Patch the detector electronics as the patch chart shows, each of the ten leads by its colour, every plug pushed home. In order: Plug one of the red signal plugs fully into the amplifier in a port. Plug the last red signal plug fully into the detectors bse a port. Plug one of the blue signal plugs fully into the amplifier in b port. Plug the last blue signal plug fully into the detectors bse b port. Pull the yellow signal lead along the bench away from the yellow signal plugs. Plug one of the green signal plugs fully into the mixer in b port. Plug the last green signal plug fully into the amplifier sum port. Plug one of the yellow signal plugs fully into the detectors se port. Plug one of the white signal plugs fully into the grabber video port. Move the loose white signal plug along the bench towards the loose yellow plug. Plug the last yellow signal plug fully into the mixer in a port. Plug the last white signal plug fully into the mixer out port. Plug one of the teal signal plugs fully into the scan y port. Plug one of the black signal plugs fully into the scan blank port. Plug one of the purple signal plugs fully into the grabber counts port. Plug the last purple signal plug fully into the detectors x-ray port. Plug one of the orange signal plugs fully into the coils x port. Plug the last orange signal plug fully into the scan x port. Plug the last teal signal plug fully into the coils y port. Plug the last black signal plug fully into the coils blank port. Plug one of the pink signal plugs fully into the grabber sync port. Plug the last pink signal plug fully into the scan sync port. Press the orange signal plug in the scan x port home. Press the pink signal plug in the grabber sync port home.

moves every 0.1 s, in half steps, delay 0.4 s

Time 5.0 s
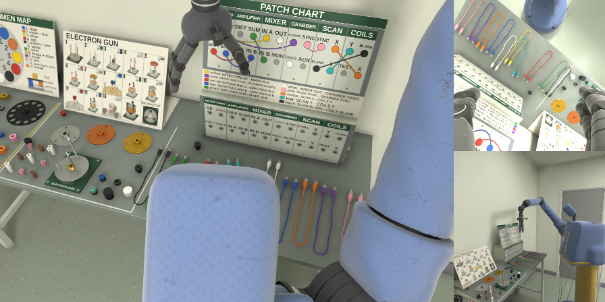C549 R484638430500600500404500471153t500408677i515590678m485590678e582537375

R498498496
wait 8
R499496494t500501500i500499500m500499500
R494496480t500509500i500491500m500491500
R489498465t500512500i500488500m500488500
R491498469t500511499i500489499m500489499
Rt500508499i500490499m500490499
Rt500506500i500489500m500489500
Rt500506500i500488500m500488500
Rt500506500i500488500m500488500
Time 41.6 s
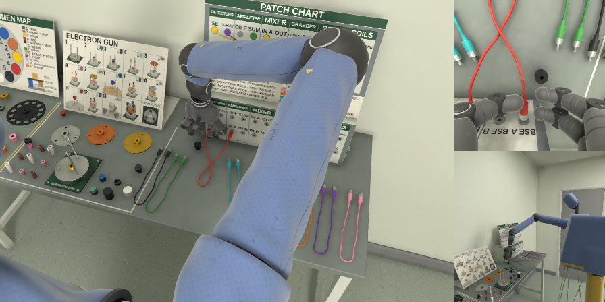C549 R476733472501598517404496529016t500480659i515517660m485518660e543599388

R500498512
R500498512
R499498509
R500496496e501492498
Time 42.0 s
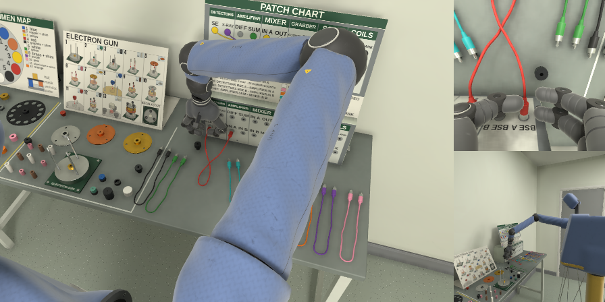C549 R476733473501598517404496529015t500481658i515517660m485518660e543599388

R500490481e509488494
R499472476t500501501
R506454475t500499500
R533460469
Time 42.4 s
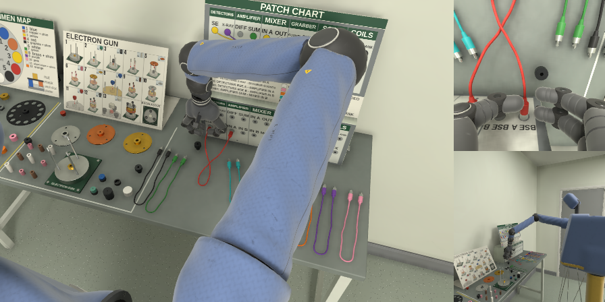C549 R477733473502598518404496529014t500481658i515517660m485518660e543598388

R562482456498500499500t500499500
R587494448e572490453
R596496444499500497500e576488446
R598496441e576490442
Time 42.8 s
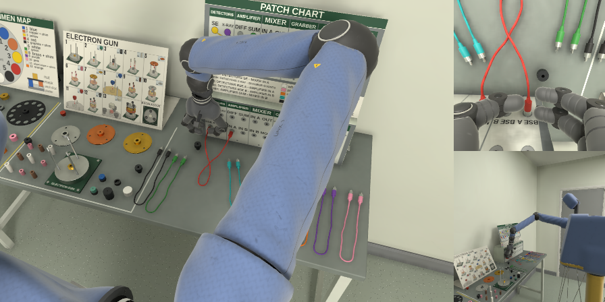C549 R478727469501598518404496529014t500481659i515517660m485518660e546594386

R596496440e577494437
R598492441498500499500e577496433
R596494440e573500432
R598496441e573506428
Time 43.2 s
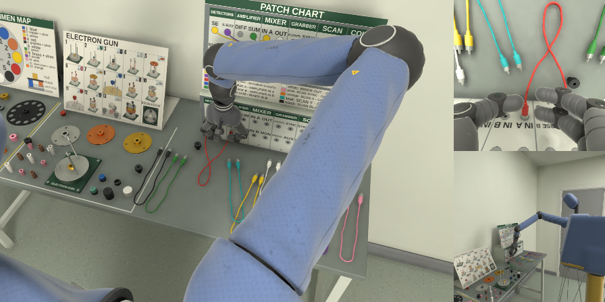C549 R499726456503598518404497529015t500481659i515517660m485518660e565590373

R595496442499500497500e579530422
R598496441e577534418
R595496442e567522419
R583494450498500496500e548504434
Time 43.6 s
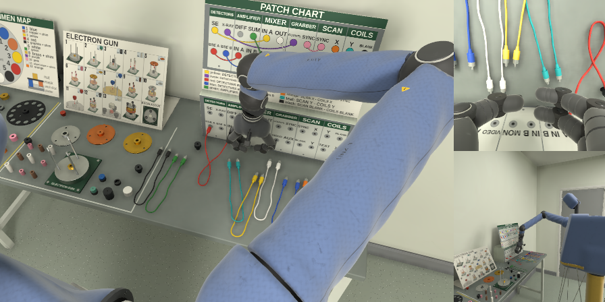C549 R520725444503598518404498529015t500481659i515517660m485518660e581589357

R561494463e532502452
R532496480
hold
hold
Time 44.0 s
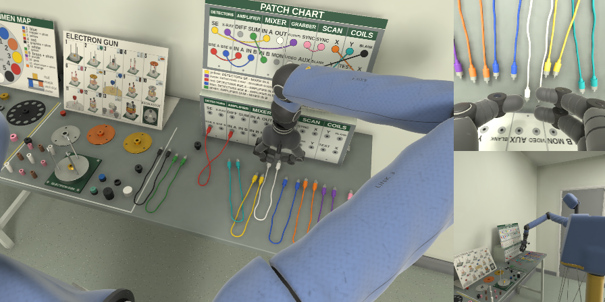C549 R541725433504598517404499529015t500481659i515517660m485518660e596592340

hold
R495516490499504497500
R490538482497506493500
R488564481496506491500e493558531
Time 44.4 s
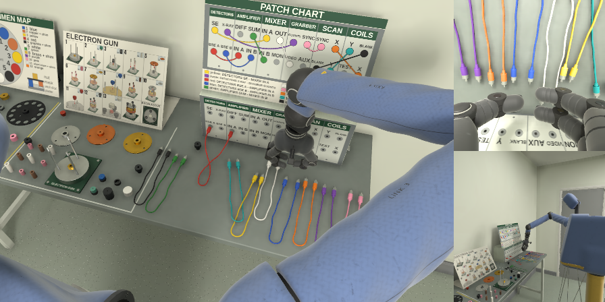C549 R545725430505598517404500529015t500481659i515517660m485518660e598593336

R490574486496506491500e496574528
R495570490e495562523
R498550496
R497536498501500498500
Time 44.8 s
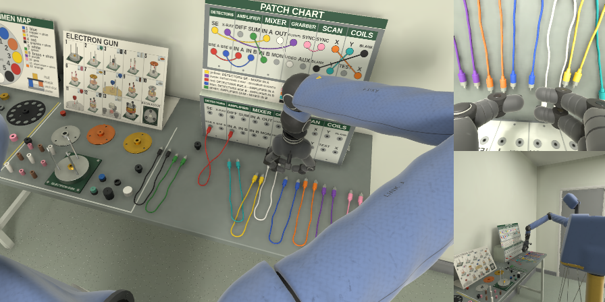C549 R544730428508598515405503531015t500481659i515517660m485518660e597594338

R497528498
R496516500
hold
hold
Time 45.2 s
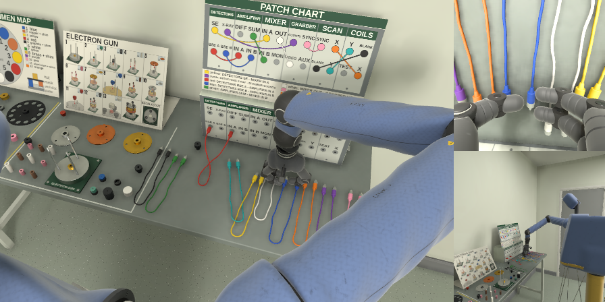C549 R544745427512598513406507533015t500481659i515517660m485518660e596607344

hold
Rt500505500i500495500m500495500
hold
Rt500505500i500495500m500495500
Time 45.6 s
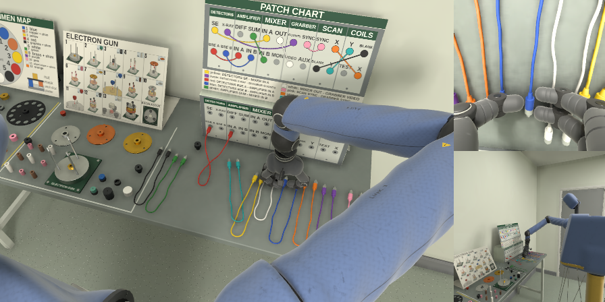C549 R543747427512598514406507533015t500481659i515517660m485518660e595608345

Rt500504500i500495500m500495500
Rt500499500i500495500m500499499
Ri500495500
Rt500502498i500499499m500497498
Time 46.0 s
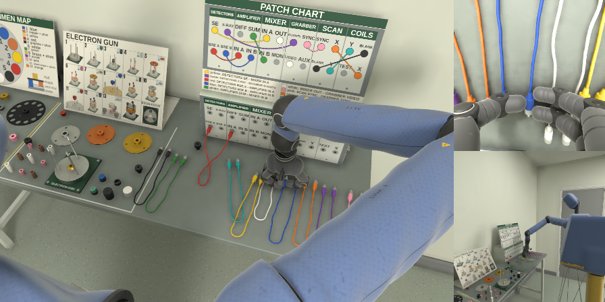C549 R543747427513598514406507533007t500485659i515514660m485514660e595608345

Rt500505498i500499499m500496499
Rt500507497i500498498m500495498
hold
hold
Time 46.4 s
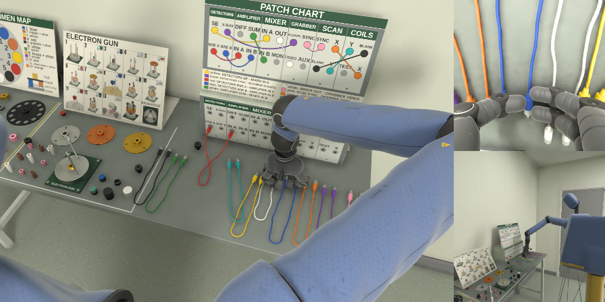C549 R543747427513598514406507533005t500484659i515509660m485513660e595608345

hold
R498494496
R496484495
R495466492
R495450490e507474485
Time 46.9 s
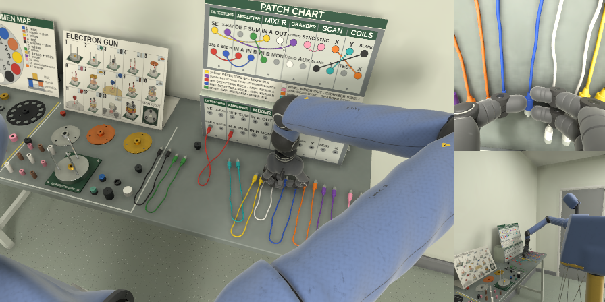C549 R543747427512598514406507533005t500485659i515510660m485514661e595608345

R494432487502500501500e509462478
R493416481501500503500
R492400479
R490390478501498503500e512450462
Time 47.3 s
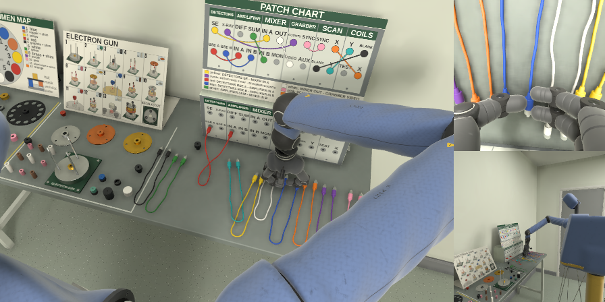C549 R543741426512598514406507533005t500485659i515510660m485514661e597605343

R489388479501498503500e511444460
R489386479
R488388481498498503500
R485388486498498503500e505454465
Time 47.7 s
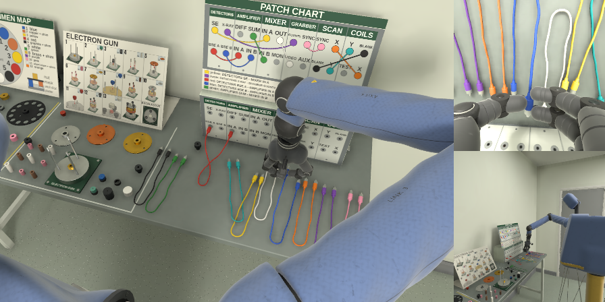C549 R542722422510598515406505533005t500485659i515510660m485514661e600595335

R474396505500498504500e491452488
R459408528e473448516
R444432557498498503500e450436547
R434456576498498503500e440448566
